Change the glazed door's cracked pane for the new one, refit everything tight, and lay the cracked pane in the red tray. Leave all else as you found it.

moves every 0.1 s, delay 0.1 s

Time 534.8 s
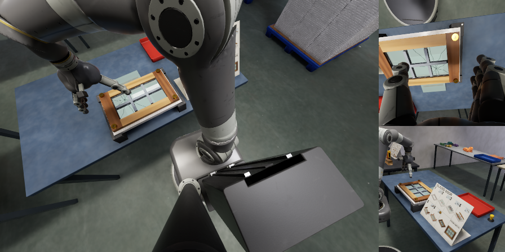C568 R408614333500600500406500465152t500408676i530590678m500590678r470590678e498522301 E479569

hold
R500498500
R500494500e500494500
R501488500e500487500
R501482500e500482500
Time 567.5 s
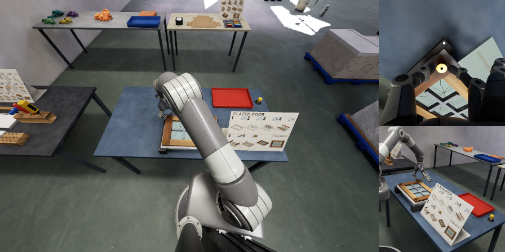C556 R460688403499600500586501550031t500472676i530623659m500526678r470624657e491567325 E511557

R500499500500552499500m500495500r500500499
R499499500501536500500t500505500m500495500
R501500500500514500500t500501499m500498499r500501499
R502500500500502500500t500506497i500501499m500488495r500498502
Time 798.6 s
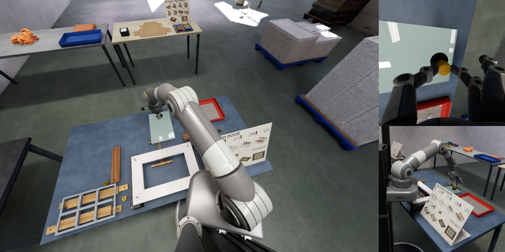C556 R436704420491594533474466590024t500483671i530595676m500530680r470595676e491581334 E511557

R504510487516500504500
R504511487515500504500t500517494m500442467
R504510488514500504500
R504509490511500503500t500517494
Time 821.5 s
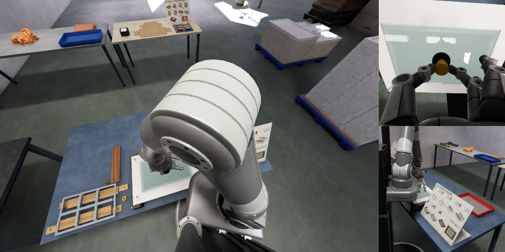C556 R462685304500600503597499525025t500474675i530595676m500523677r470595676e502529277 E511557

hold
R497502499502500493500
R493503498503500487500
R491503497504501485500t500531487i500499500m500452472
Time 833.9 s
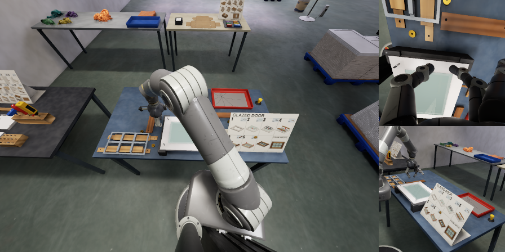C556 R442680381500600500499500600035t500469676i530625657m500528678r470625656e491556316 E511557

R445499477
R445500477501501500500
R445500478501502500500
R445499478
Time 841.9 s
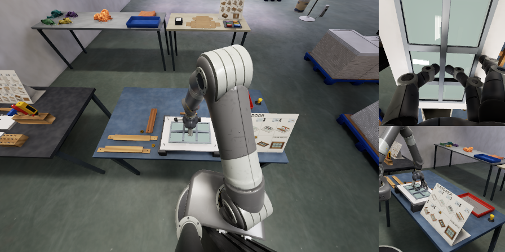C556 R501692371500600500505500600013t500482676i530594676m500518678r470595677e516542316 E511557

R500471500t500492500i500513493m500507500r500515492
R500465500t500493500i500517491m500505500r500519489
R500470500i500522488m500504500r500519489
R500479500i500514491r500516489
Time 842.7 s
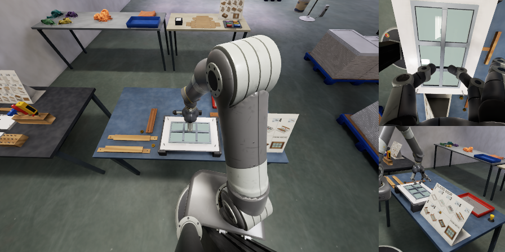C556 R500675371500600501505499600027t500474676i530619662m500524678r470622660e520534306 E511557

Rt500499500i500504496
Rt500490504i500498502m500510504r500499501
Rt500469507i500487510m500529506r500488508
Rt500448504i500475516m500552503r500477514
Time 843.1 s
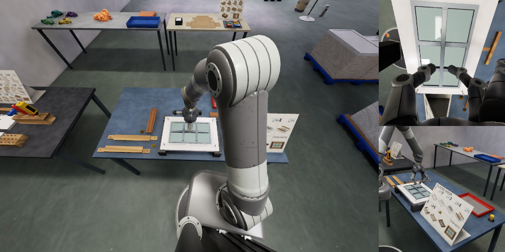C556 R500675371500600500505500600038t500469678i530622660m500530680r470620661e520534306 E511557

Rt500444497i500472516m500553497r500478513
Ri500480510m500534495r500481510
Rt500477493m500519495r500489505
hold
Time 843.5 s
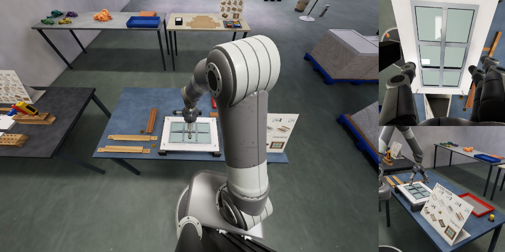C556 R500675371500600500505500600148t500413678i530593677m500584680r470595676e520534306 E511557

hold
R499489500t500502499i500495500m500497499r500495500
R494479500t500511500i500487500m500488500r500488500
R477478499t500512500i500488500r500488500
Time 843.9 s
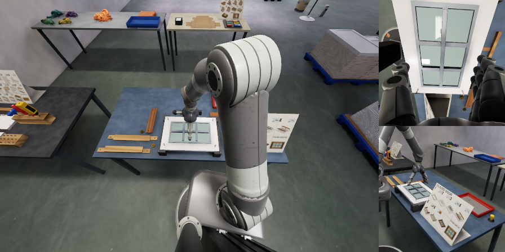C556 R500672371500600501505500600152t500410676i530588678m500587678r470587678e521532303 E511557

R458484499t500510500i500489500m500489500r500489500
R446496499t500508500i500488500m500489500r500489500e475509500
R442507499t500506500i500488500m500489500r500489500
R440510499t500506500i500489500m500489500r500489500
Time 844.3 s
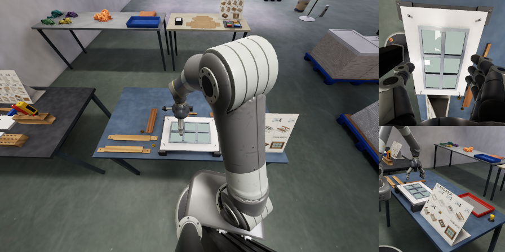C556 R481667371500600500505500600126t500423677i530571678m500572678r470572678e511535303 E511557

R440510499t500507499i500488500m500489500r500489500
R440511498t500508499i500488500m500489500r500488500
R441511498t500508499i500488500m500489500r500488500
R441510498t500509500i500488500m500489500r500488500
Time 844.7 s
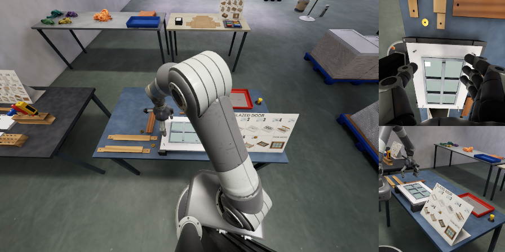C556 R454672370501600500505500600104t500431676i530557678m500558678r470558678e497544307 E511557

R441510498t500510500i500488500m500489500r500488500
R441510499t500511500i500495500m500490500r500495500
R441510499t500511500i500495500m500495500r500495500
R440510498t500511500i500498500m500496500r500497500
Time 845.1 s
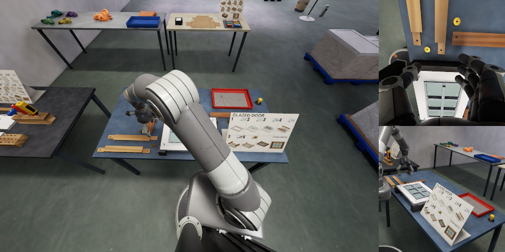C556 R427677370501600500505500600081t500442676i530546678m500546678r470547678e483558309 E511557

R441510498t500510500
R445510499t500502500i500498500m500497500r500498500
R449509499t500507499i500494499m500495499r500494499
R457517500t500501500i500499500m500499500r500499500
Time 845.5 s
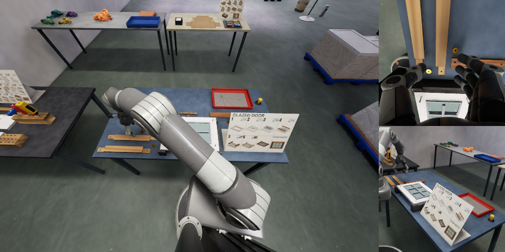C556 R401681370501600500505500600070t500450676i530543678m500543678r470544678e469577311 E511557

R465531500t500509499i500497500m500497500r500496500
R479536501t500502500i500503500m500502500r500503500
R492531501i500502500m500502500r500502500
R500518501
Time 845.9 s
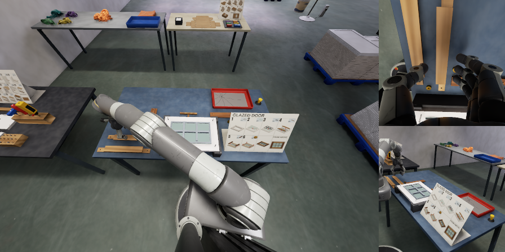C556 R389694370501600500505500600063t500456676i530542678m500541678r470542678e463597312 E511557

R501507501
hold
hold
R501500500
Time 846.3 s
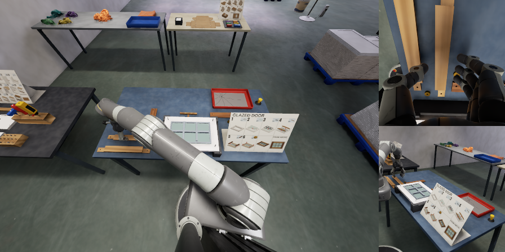C556 R388697370500600500505500600065t500455676i530543678m500543678r470543678e463597313 E511557

R501509500
R501519500
R501527501499499500500
R500527501t500504500i500496500m500496500r500496500
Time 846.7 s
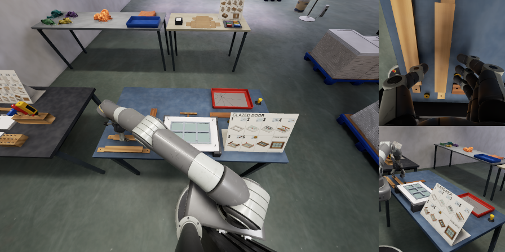C556 R389703370500600500504500600065t500455676i530543678m500543678r470543678e463602314 E511557

R501522500500500500500t500505500i500495500m500495500r500495500
R501514500i500495500m500495500r500495500
Rt500505500i500495500m500495500r500495500
R500501500t500505500i500495500m500495500r500495500
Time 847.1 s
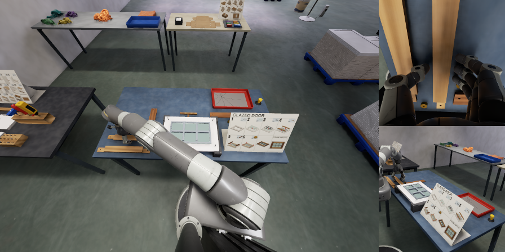C556 R389712370500600500504500600056t500459676i530538678m500538678r470538678e462608314 E511557

Rt500505500i500495500m500495500r500495500
Rt500505500i500495500m500495500r500495500
Rt500505500i500495500m500495500r500495500
Rt500505500i500495500m500495500r500495500
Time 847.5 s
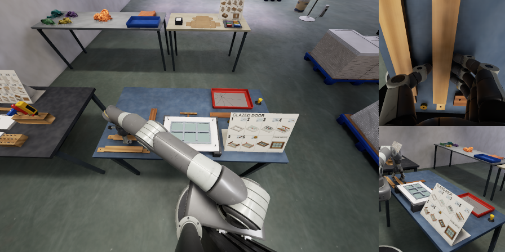C556 R389712370500600500504500600045t500464676i530533678m500533678r470533678e462607314 E511557

Rt500501500i500495500m500495500r500495500
Rt500506498i500497499m500497499r500497499
Rt500520494i500491497m500491497r500491497
Rt500532488i500485495m500485495r500486495
Rt500534486i500483495m500483495r500484495
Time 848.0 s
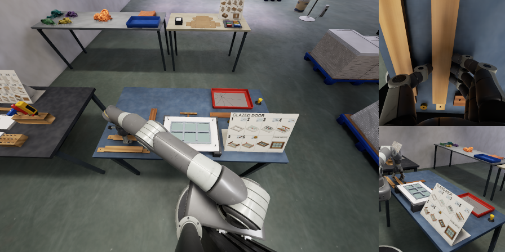C556 R389712370500600500504500600039t500467675i530530678m500530678r470530678e462607314 E511557

Rt500534486i500482495m500482495r500482495
R500498500
R500489500
R500477500
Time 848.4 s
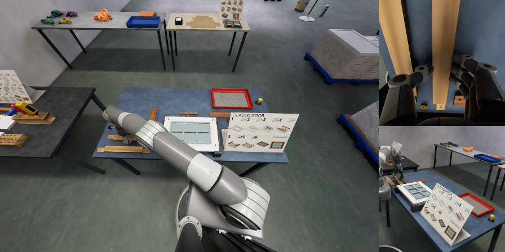C556 R389710370500600500504500600039t500468675i530530678m500530678r470530678e462606314 E511557

R501461500
R503451500500499500500
R511451498500496500500
R521458495500491499500
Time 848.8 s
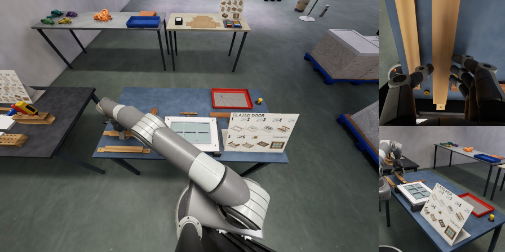C556 R391691370499600500501500600039t500468675i530530678m500530678r470530678e465590312 E511557

R527473494500480499500
R530486494500470500500
R536493493499466500500
R541493492499465499500
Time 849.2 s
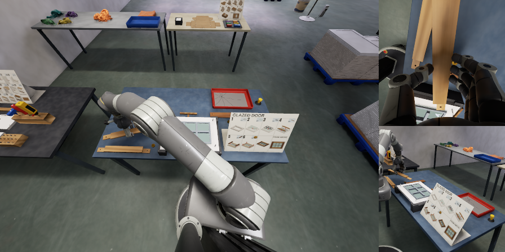C556 R404683367499600500461499592039t500468675i530530678m500530678r470530678e475570312 E511557

R543492491500465499500
R543492491500466499500
R544493491499466499500
R544493491499465499500
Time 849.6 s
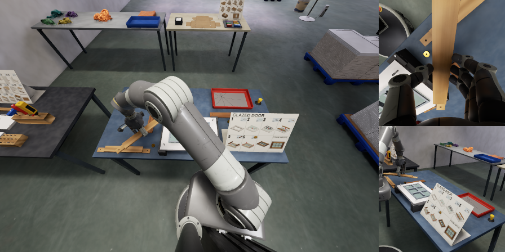C556 R423680362500600500419499559039t500468675i530530678m500530678r470530678e488555313 E511557

R543493491500465500500
R543493491500466500500
R544493491499466499500
R543493491499466499500
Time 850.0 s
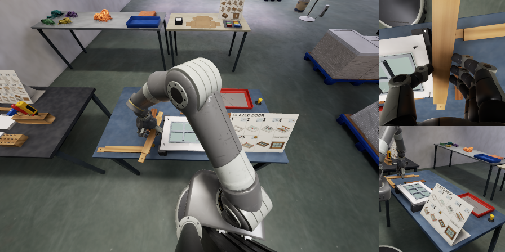C556 R443677358499600500400499508039t500468675i530530678m500530678r470530678e504544312 E511557

R542493492500465499500
R543493491500465499500
R543493491499466499500
R543493492499466499500
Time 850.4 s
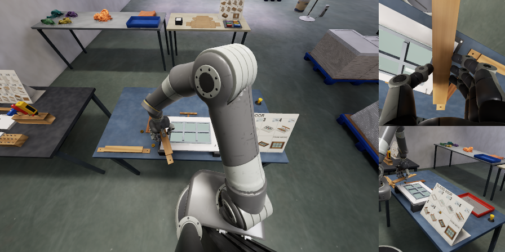C556 R462675354499600500411500455039t500468675i530530678m500530678r470530678e518537310 E511557

R543493492499465499500
R543493491500465500500
R543493492500466500500
R543493492499466499500
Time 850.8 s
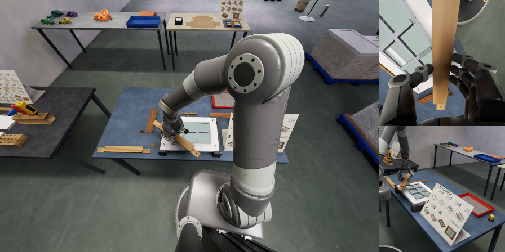C556 R481672349499600501447500415039t500468675i530530678m500530678r470530678e532531304 E511557

R540494492499465499500e521490483
R536498492500467500500
R527513494500477500500
R519527497499488499500
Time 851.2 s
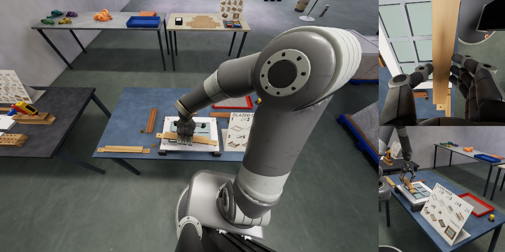C556 R497673346499600501492500400039t500468675i530530678m500530678r470530678e540528300 E511557

R509530499499495499500
R502524499
R500513499
hold
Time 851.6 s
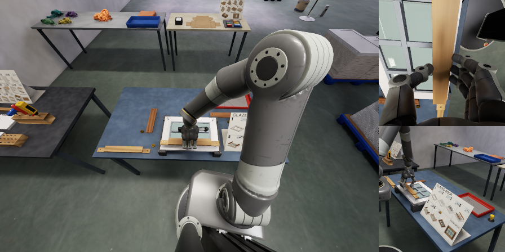C556 R499683345500600499496499400039t500468675i530530678m500530678r470530678e539532308 E511557

hold
hold
Rt500532487i500481494m500481494
R501502499
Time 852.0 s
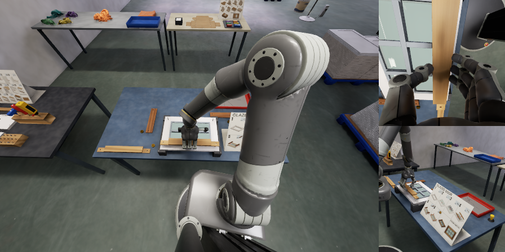C556 R499683345500600500496500400039t500468675i530530678m500530678r470530678e539532307 E511557

R501504499501501500500
R500505500
R500504500
R500504500
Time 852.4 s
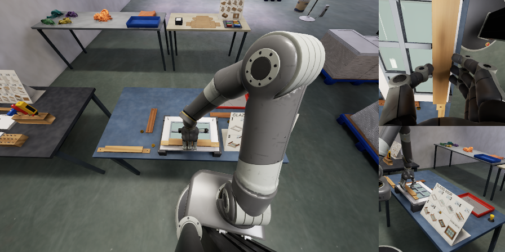C556 R499685345500600500495500400039t500468675i530530678m500530678r470530678e538533308 E511557

R500505500
R500505500
R500505500
R500505499
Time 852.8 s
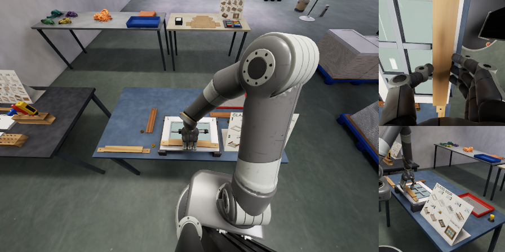C556 R499688345499600500495500400039t500468675i530530678m500530678r470530678e538534310 E511557

R500505500
R500505500
R500500500500500500500
R500499500500500499500
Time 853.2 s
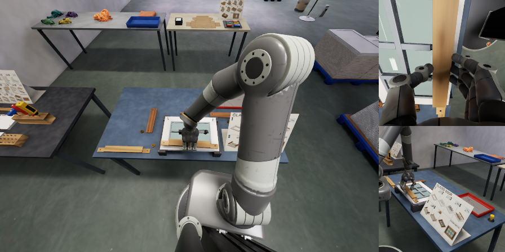C556 R499689345499600500495500400038t500468675i530530678m500530678r470530678e538535311 E511557

hold
hold
hold
hold
hold
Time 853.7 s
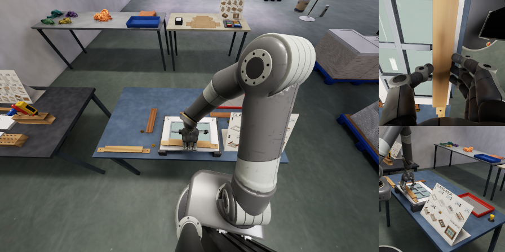C556 R499689345499600501495500400038t500468675i530530678m500530678r470530678e538535311 E511557

R500501500
R500503500
R500505499
R500500500500500500500
R500499500500500499500
hold
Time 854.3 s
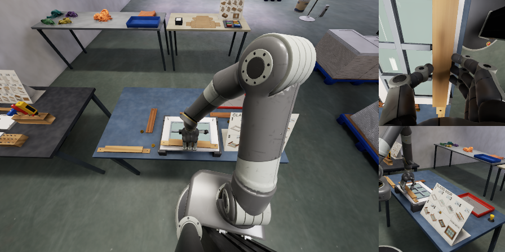C556 R499689345499600500495500400038t500468675i530530678m500530678r470530678e538535311 E511557

hold
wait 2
R498501498
R497501496
hold
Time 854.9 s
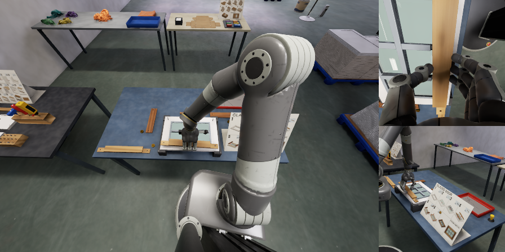C556 R499689345500600501495501400038t500468675i530530678m500530678r470530678e537535311 E511557

R499500498
R501500501
R504500504
R504500505
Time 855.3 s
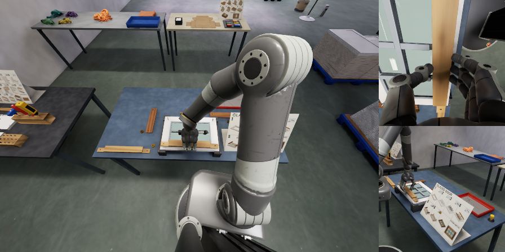C556 R499689345500600501495501400038t500468675i530530678m500530678r470530678e537535312 E511557

hold
R500499500
R499499499
R499499499
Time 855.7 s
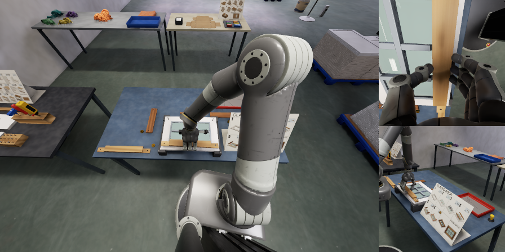C556 R500689345500600500495500400038t500468675i530530678m500530678r470530678e537535312 E511557

hold
hold
R500500500
R500502500
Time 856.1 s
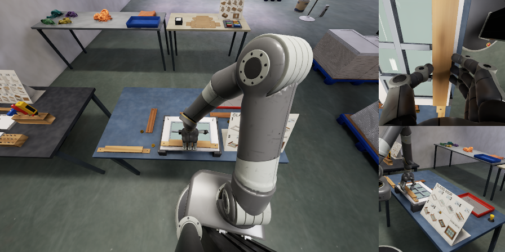C556 R499689345500600501495501400038t500468675i530530678m500530678r470530678e537535312 E511557

R500503500
R500504500
R500504500
R500504500
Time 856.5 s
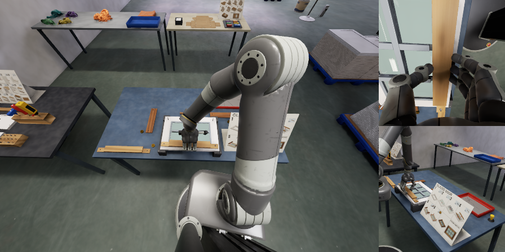C556 R499691345500600500495500400038t500468675i530530678m500530678r470530678e536536313 E511557

R500503500
R500504500
R500504500
R500502500500500501500
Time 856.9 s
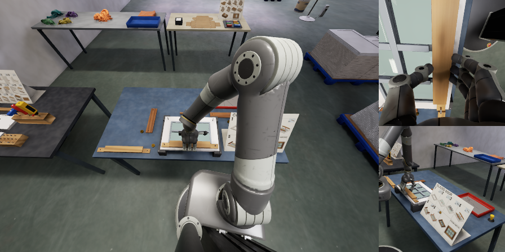C556 R499693345501600500495500400038t500468675i530529677m500530678r470530678e535537314 E511557

R500500500
hold
Rt500532488r500481494
hold
hold
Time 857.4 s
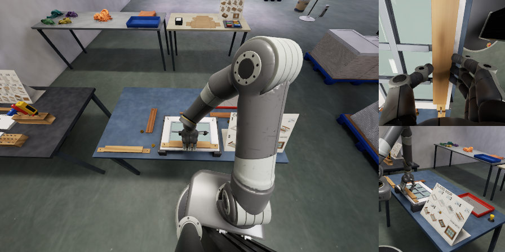C556 R499692345500600500495500400039t500468675i530529677m500530678r470530678e536537314 E511557

hold
Rt500521493i500488497m500488497r500487496
Rt500505499i500497500m500497500r500497500
Rt500499500i500501500m500501500r500501500
R501499500
R501489500t500499500i500502500m500502500r500502500
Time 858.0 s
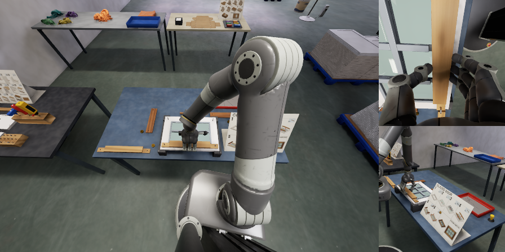C556 R499692345500600500495500400043t500465676i530531678m500531678r470531679e536537314 E511557

R499477500t500498500i500502500m500503500r500503500
R493463499t500491500i500510500m500510500r500510500
R484458499t500490500i500511500m500511500r500511500
R465474500t500491500
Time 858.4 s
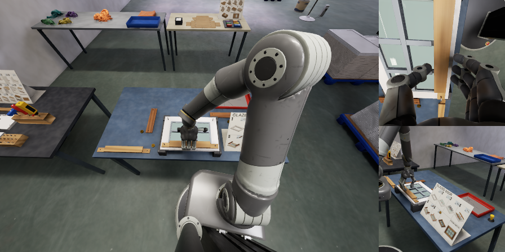C556 R496678345500600501495501400056t500460675i530539678m500539678r470539679e539530303 E511557

R447495500i500505500
R437504501m500502500
R437505500
R439504498
